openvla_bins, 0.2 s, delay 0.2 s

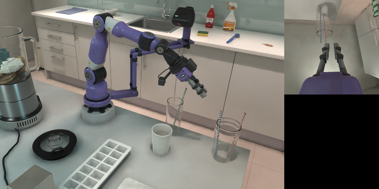R 206 -9 850, 68 69 23, 27 -53 80, 13. Camera 649, 2 -87 -49

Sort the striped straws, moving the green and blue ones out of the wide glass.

129 138 123 125 137 125 40
